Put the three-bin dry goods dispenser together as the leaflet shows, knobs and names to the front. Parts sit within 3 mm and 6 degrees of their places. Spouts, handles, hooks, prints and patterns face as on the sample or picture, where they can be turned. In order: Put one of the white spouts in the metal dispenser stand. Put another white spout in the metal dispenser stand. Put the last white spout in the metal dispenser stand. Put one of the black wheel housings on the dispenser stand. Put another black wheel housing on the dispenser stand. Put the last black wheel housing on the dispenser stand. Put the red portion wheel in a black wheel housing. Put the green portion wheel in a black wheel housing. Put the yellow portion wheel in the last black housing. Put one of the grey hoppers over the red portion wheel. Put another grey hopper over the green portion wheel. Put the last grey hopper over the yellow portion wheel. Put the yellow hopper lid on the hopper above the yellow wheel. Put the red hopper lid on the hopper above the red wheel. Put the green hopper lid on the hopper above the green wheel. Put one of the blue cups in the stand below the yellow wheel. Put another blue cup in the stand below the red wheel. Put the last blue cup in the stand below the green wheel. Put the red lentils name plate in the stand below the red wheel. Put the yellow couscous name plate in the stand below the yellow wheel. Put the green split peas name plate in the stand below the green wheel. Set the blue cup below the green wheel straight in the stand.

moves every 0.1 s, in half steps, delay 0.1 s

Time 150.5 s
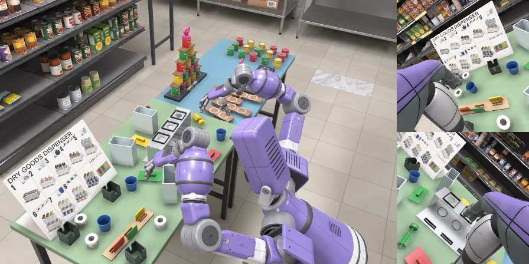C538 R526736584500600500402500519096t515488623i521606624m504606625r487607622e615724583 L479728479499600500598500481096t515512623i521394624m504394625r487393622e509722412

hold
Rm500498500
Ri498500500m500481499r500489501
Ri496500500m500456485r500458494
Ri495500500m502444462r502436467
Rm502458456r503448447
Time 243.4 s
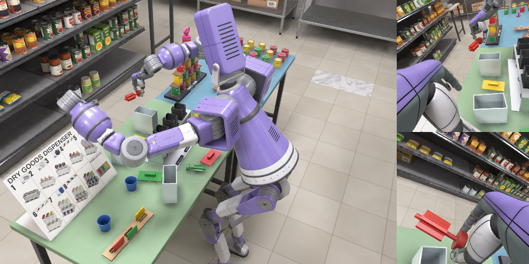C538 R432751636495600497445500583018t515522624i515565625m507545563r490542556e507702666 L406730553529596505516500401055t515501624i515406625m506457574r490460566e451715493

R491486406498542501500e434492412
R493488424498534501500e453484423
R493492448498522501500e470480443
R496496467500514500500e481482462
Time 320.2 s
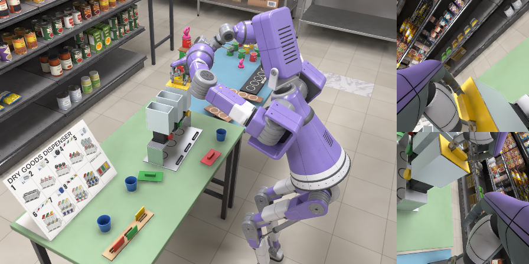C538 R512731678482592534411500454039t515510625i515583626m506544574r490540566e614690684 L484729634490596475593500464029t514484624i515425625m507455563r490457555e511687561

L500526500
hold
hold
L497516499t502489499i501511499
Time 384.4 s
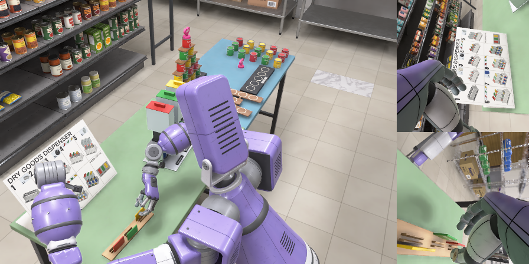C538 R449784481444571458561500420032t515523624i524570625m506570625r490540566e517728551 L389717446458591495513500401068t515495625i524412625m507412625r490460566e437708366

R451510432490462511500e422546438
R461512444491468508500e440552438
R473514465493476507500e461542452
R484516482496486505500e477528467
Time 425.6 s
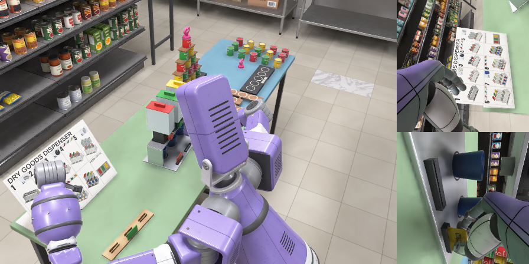C538 R505799624525561575405499532007t515533624i524556626m507555625r490542556e570719559 L389717446458591495513500401068t515495625i524412625m507412625r490460566e437707366

R504464500500496500500t500492500i500511500m500512500r500498506
R505454497500492500500t500497500r500499506
R504464488498490501500r500499505
R503478475497486502500r500500503
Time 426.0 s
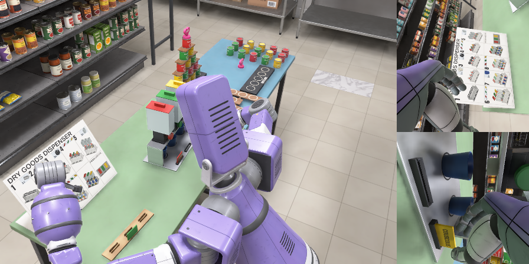C538 R506790623522561576404499528028t515524624i524568626m507568625r490540563e577716557 L389717446458591495513500401068t515495625i524412625m507412625r490460566e437707366

R503492451494478501500
R501502426491472501500
R501508403489466502500
R500512387487462501500
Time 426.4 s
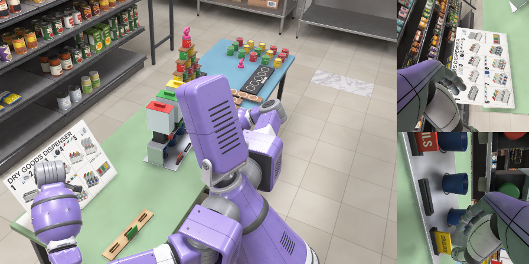C538 R506790607504566575400499506028t515525624i524568626m507568625r490540566e588715553 L389717446458591495513500401068t515495625i524412625m507412625r490460566e437707366

R501516384484460501500
R498518383484460501500
R497520382485460498500e529496482
R496520380485460495500e520498487
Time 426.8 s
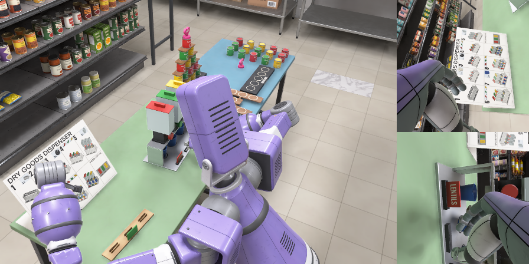C538 R505793580483574565403499476028t515525624i524568626m507568625r490540566e596713548 L389717446458591495513500401068t515495625i524412625m507412625r490460566e437708366

R495518381485460495500e512496493
R492516380485458495500
R487512384488456496500
R482508387492454495500
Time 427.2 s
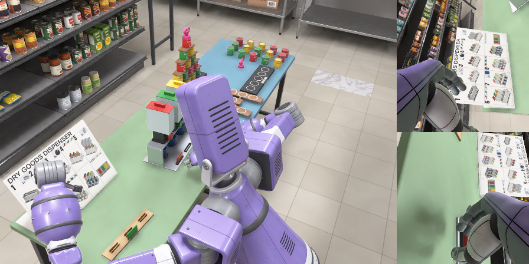C538 R503796554468580550415499448028t515525624i524568626m507568625r490540566e597712548 L389717446458591495513500401068t515495625i524412625m507412625r490460566e437707366

R473502385495450496500
R469494392496452498500
R466490408497454499500
R467488420500458500500
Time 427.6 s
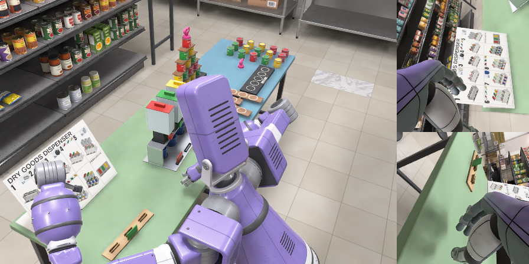C538 R497796532456582536436499423028t515525624i524568626m507568625r490540566e589712553 L389717446458591495513500401068t515495625i524412625m507412625r490460566e437707366

R460482421501456502500
R453474421502452503500
R446468420503448508500
R439464425502446511500
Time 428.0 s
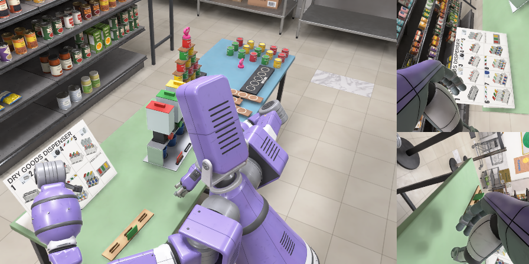C538 R486790512442580517471499404028t515525624i524568626m507568625r490540566e579721556 L389717446458591495513500401068t515495625i524412625m507412625r490460566e437707366

R436460431503446512500
R433456438502448515500
R431454442501448516500
R432456443500446514500
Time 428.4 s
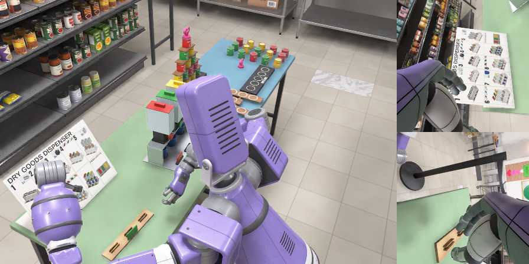C538 R471780496432573492511499401028t515525624i524568626m507568625r490540566e562733558 L389716446458591495513500401068t515495625i524412625m507412625r490460566e437707366

R431462446497446514500
R432470448495446515500e391534483
R434480451494446513500
R441492459495448510500
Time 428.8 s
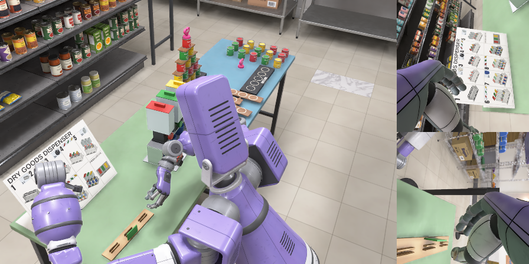C538 R456773483435566461551499414028t515525624i524568626m507568625r490540566e538741554 L389716446458591495513500401068t515495625i524412625m507412625r490460566e437707366

R454512467496454509500
R471534480497462507500
R486552492499470503500
R494566499500474500500
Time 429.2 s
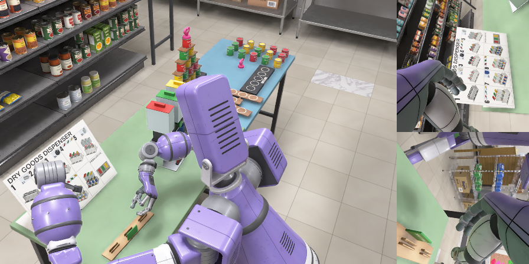C538 R449779478447561441574500433028t515525624i524568626m507568625r490540566e523747546 L389717446458591495513500401068t515495625i524412625m507412625r490460566e437707366

R498566501500478500500e471516476
R498548501500486500500
R499524503503494501500
R501510502503498501500
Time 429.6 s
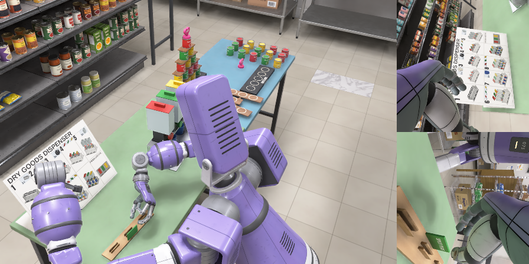C538 R449790478455561435582500443028t515525624i524568626m507568625r490540566e518750541 L389717446458591495513500401068t515495625i524412625m507412625r490460566e437707366

R502502499
hold
R500500500
R498504497t500505500i500494500m500495500
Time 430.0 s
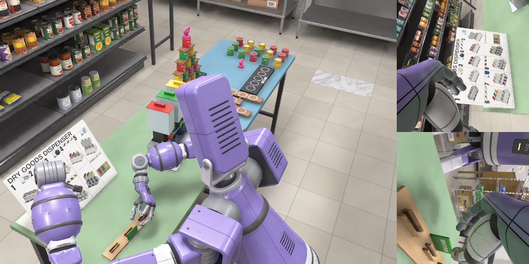C538 R450790478455562435582500443028t515525624i524568626m507568625r490540566e518750541 L389717446458591495513500401068t515495625i524412625m507412625r490460566e437707366

R494512487
R490522480t500505500i500494500m500495500
R485530476t500504500i500493500m500495500
R485530476t500504500i500494500m500495500
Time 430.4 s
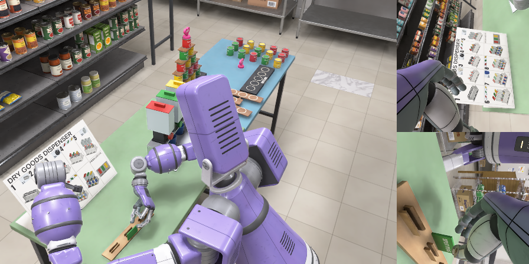C538 R448794475455562435582500443017t515530624i524562626m507563625r490540566e516752538 L389717446458591495513500401068t515495625i524412625m507412625r490460566e437707366

R488524481t500504500i500493499m500495500
R493516488t500504500i500493499m500495500
R497508495t500505500i500494500m500495500
Rt500505500m500495500
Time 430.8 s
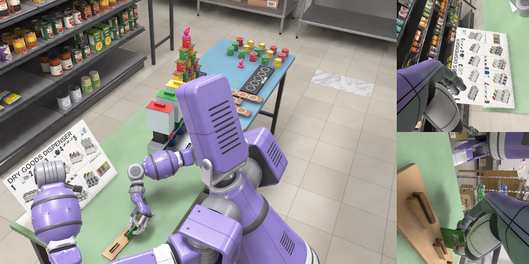C538 R446798471455562435582500443004t515535625i524553626m507556625r490540566e514754535 L389717446458591495513500401068t515495625i524412625m507412625r490460566e437707366

Rt500505500i499499500m500495500
Rt500503499i499497499m500499499
Rt501507497i498496498m499498498r500500498
Rt502512495i498493497m499496497r500500497
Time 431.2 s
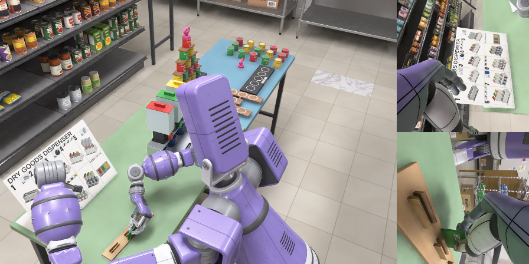C538 R446798471455562435582500443001t515537625i524552626m507554625r490540565e514754535 L389717446458591495513500401068t515495625i524412625m507412625r490460566e437707366

Rt502511496
Rm500495498r500500497
R500496500r500500497
R500486500500502500500t501510497
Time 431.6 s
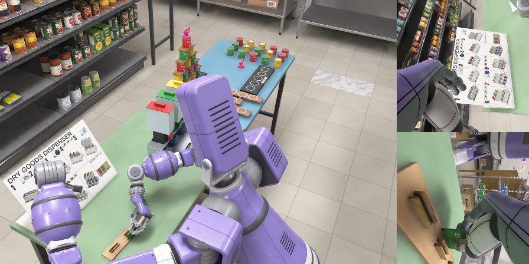C538 R446798471455562435582500443000t515538624i524551625m506553625r490540561e514754535 L389717446458591495513500401068t515495625i524412625m507412625r490460566e437707366

R500470500500508500500r500501497
R499452498500514500500
R502436499499524498500e526476534
R506424501499534498500r500501498e536468543
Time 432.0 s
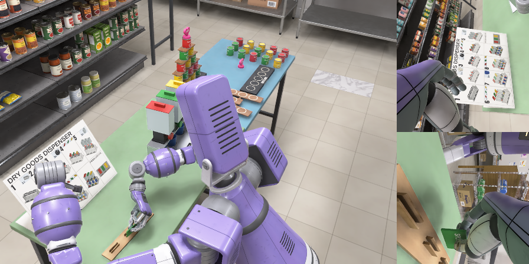C538 R445788471448562441575500434000t515538624i524551625m506553625r490541558e517751540 L389717446458591495513500401068t515495625i524412625m507412625r490460566e437707366

R514422510501540497500
R525426529499546498500
R536436551499550498500r500501499
R544446564499552498500
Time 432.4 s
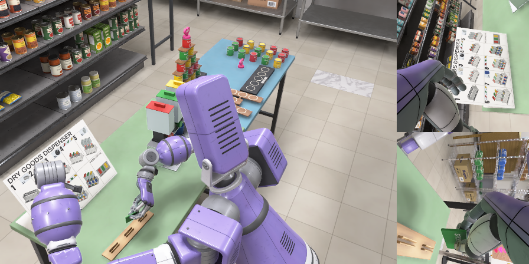C538 R450772478432563463548499412000t515538624i524551625m506553625r490542557e532743551 L389717446458591495513501401068t515495625i524412625m507412625r490460566e437707366

R550452573498554497500
R552460576498552497500e614438533
R554468580498550497500e614432521
R554470584499552498500
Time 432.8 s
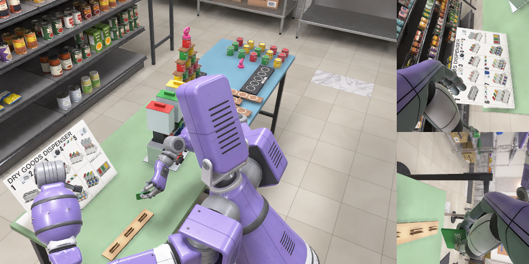C538 R461763496424565492509498400000t515538624i524551625m506553625r490543556e557730559 L389717446458591495513501401068t515495625i524412625m507412625r490460566e437708366

R552476588499552498500
R550484589498550497500
R547490591498552497500
R544494593497554499500
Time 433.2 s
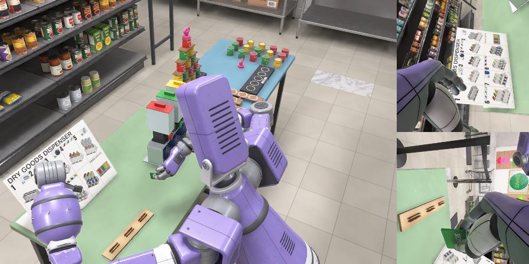C538 R472759517428566521470497405000t515538624i524551625m506553625r490543556e580715556 L389717446458591495513501401068t515495625i524412625m507412625r490460566e437708366

R544500593497554499500
R542508594499552498500
R536514596499552498500
R532518598497554499500
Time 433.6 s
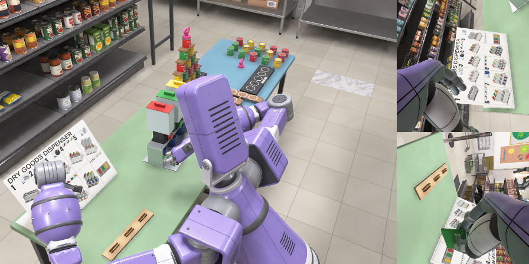C538 R481760539442567546435496424000t515538624i524551625m506553625r490543556e593705550 L389717446458591495513501401068t515495625i524412625m507412625r490460566e437708366

R532522598497554499500
R530526597497552499500
R526530599497552499500
R525534597498554501500
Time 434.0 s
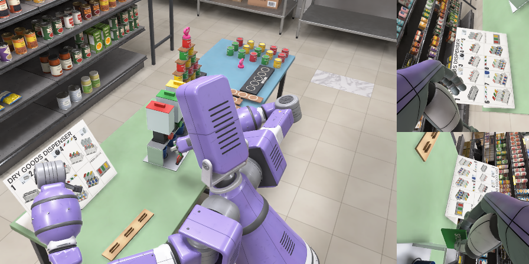C538 R488766562465569564410495456000t515538624i524551625m506553625r490543556e596707548 L389717446458591495513501401068t515495625i524412625m507412625r490460566e437708366

R524538596498552501500
R522540597498552501500
R520540596498552501500
R518542594498554501500
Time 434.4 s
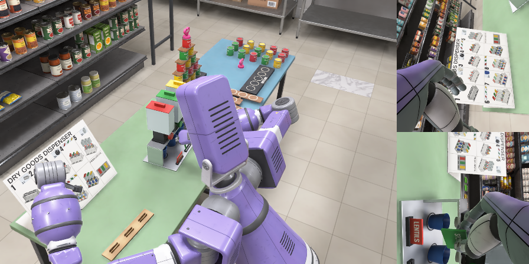C538 R494774581488569571401494489000t515538624i524551625m506553625r490543556e591711552 L389716446458591495513500401068t515495625i524412625m507412625r490460566e437707366

R515544585498550501500
R511546571498544501500
R502544548500536500500
R492546526500530500500e444524520
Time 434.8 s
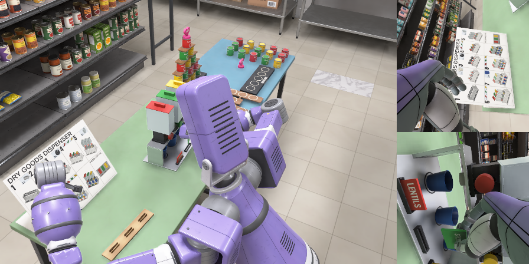C538 R498783598512570570403493524000t515538624i524551625m506553625r490543556e581717556 L389717446458591495513500401068t515495625i524412625m507412625r490460566e437707366

R487544510500522500500
R487532506500514500500
R494526501499508498500
hold
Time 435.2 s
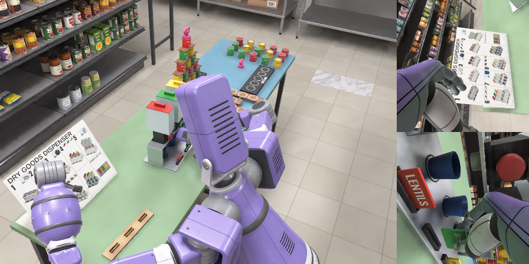C538 R496792601523570567408493539000t515538624i524551625m506553625r490543556e572720558 L389717446458591495513500401068t515495625i524412625m507412625r490460566e437707366

hold
hold
hold
R500508500501502506500
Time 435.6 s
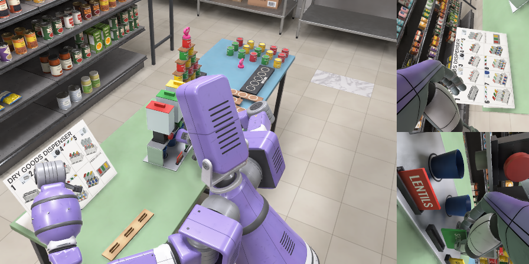C538 R496793601523570567408493539000t515538624i524551625m506553625r490543556e572720558 L389717446458591495513500401068t515495625i524412625m507412625r490460566e437707366

R502514499502502511500
R502516499500502507500
R503514501
R503508505
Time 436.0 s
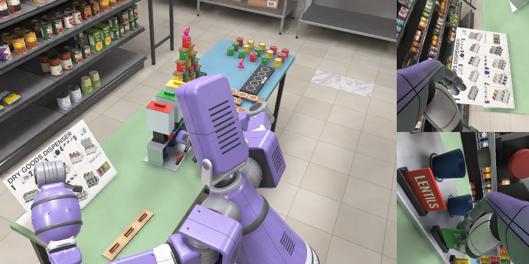C538 R496796601521571567409488541000t515538624i524551625m506553625r490543556e571722558 L389717446458591495513500401068t515495625i524412625m507412625r490460566e437707366

R503506508502500499500
R502508503508500497500
R498510497513500494500
R496510493515500493500
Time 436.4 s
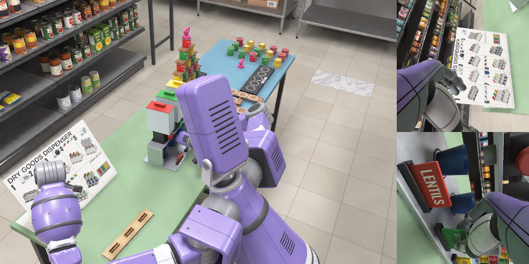C538 R496797601523566572409488540000t515538624i524551625m506553625r490543556e570723559 L389717446458591495513500401068t515495625i524412625m507412625r490460566e437707366

R497510492513500494500
R499506494508500497500
hold
hold
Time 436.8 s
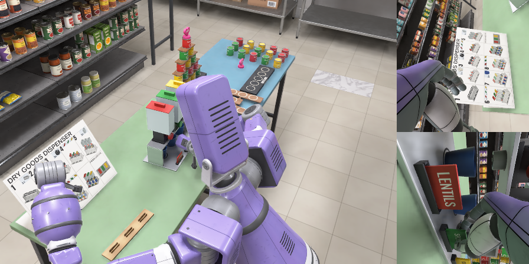C538 R496798601524562575409488539000t515538624i524551625m506553625r490543556e567725559 L389717446458591495513500401068t515495625i524412625m507412625r490460566e437707366

Rt502511497
Ri499495499
hold
hold
R499500498
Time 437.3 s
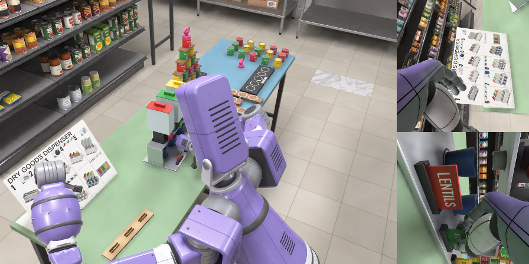C538 R496798601524562575409488539000t515538624i524551626m507553625r490543556e567725559 L389717446458591495513500401068t515495625i524412625m507412625r490460566e437707366

hold
hold
Rt501505499i499497499m500497499
R500502500t500501500i500501500m500499500
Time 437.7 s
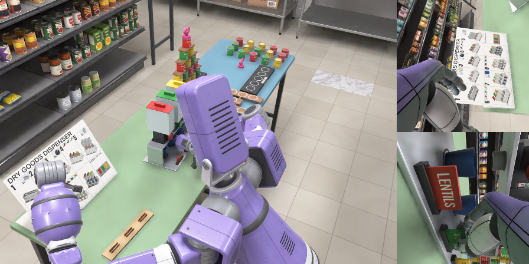C538 R496798600524562575409488539000t515537624i524551626m507554625r490543556e567725559 L389717446458591495513500401068t515495625i524412625m507412625r490460566e437707366

Rt500499500m500501500
Rt500499499i500502500m500502499
Rt500498499i500502500m500503499
Rt500497500i500503500m500503500
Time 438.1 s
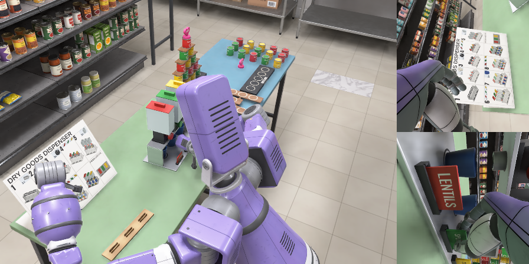C538 R496799600524562575409488539005t514535624i524554626m507556625r490543556e567725559 L389717446458591495513500401068t515495625i524412625m507412625r490460566e437707366

R500492500t501492500i500512500m500508500r500499504
R502480499t501489500i500513500m500512500r500499505
R503466498t501492500i500513500m500510500r500499505
R506458499498500501500t500496500i500506499r500499505
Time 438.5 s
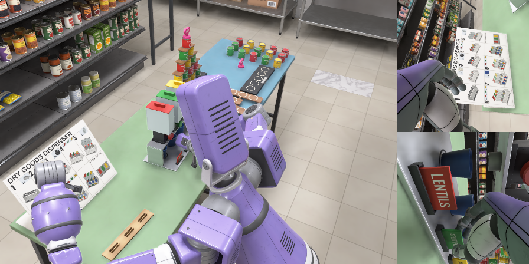C538 R496793600524562575409488539027t515525624i524567626m507567625r490541561e569723559 L389717446458591495513500401068t515495625i524412625m507412625r490460566e437707366

R512460497496498500500r500499505
R524464492492498503500r500499504
R543460483489500505500
R561454477485500507500
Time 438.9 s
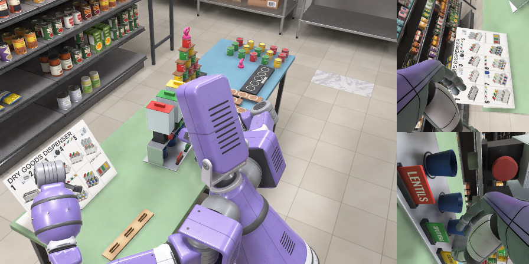C538 R501786598522567571409488539028t515525624i524568625m507568625r490540566e579718557 L389717446458591495513500401068t515495625i524412625m507412625r490460566e437707366

R574448471482498509500
R578446470482498509500
R572452472484498508500e588462441
R557460479487498506500
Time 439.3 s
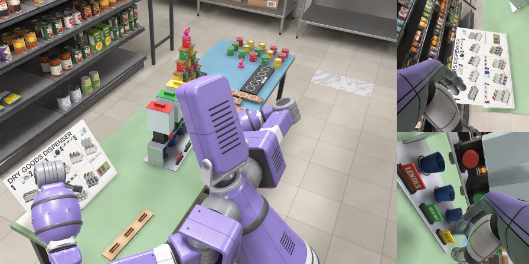C538 R519774591516577562409487539028t515525624i524568625m507568625r490540566e599707546 L389716446458591495513501401068t515495625i524412625m507412625r490460566e437707366

R540474485490498504500
R524484490494498501500
R510492496496500500500
R503498501
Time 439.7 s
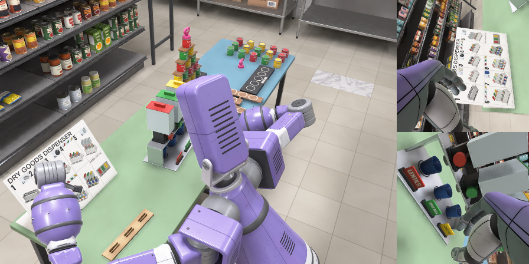C538 R523771589514580558409488539028t515525624i524568625m507568625r490540566e607703540 L389717446458591495513500401068t515495625i524412625m507412625r490460566e437707366

hold
hold
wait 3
R501502502
hold
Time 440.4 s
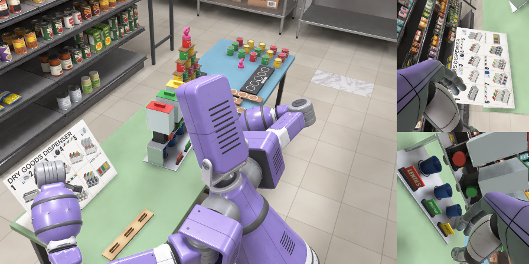C538 R524771589514580558409488539028t515525624i524568625m507568625r490540566e607703540 L389717446458591495513500401068t515495625i524412625m507412625r490460566e437707366

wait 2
Li500499500m499501500
Lt500504500i498494501m499511498
Lt500510500i495489500m498533481
Lt500515499i494485499m499540463
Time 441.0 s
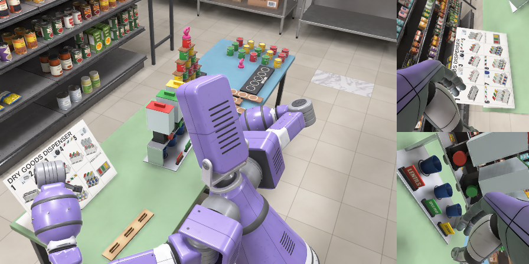C538 R524771589514580558409488539028t515525624i524568625m507568625r490540566e607703540 L389717446458591495513500401068t515499625i522406626m505426621r490460566e437707366

Lt500513498i493489498m501530457
Lm501513471
hold
Lm500501493
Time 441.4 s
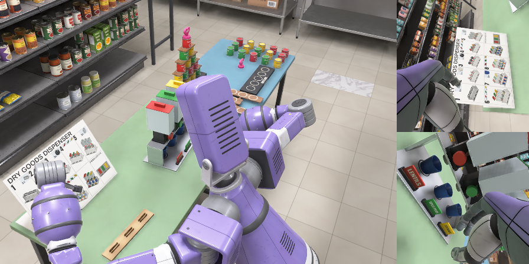C538 R524771589514580558409488539028t515525624i524568625m507568625r490540566e607703540 L389717446458591495513500401071t515512623i515396624m506456579r490460566e437707366

hold
B501500498
B503497491
B506493479
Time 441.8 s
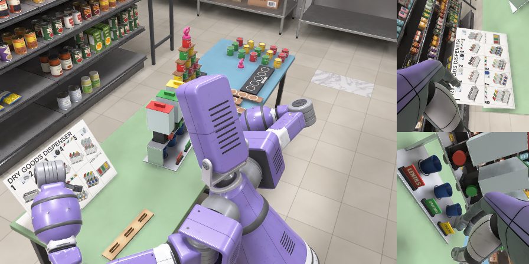C538 R525771590515580558409488540028t515525624i524568625m507568625r490540566e607703540 L389716448458591495512501401071t515512623i515396624m506456574r490460566e436707368

B510489466
B514485456
B516481447
B519478437
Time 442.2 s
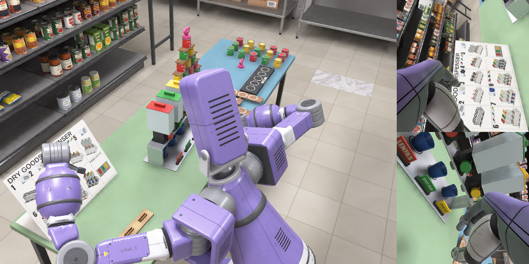C538 R544771599522580556415488551028t515525624i524568625m507568625r490540566e619703539 L390717476458591501499501400071t515512623i515396624m506456574r490460566e427707391

B520476430
B521474426
B522474425
B522474425
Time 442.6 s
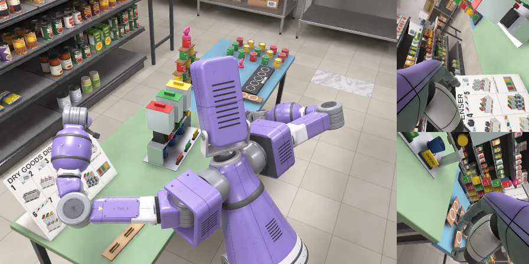C538 R583771612535580548430488571028t515525624i524568625m507568625r490540566e639703535 L404717531459591511474500403071t515512623i515396624m506456574r490460566e418707433

B521475427
B520475430
B519478436
B516481445
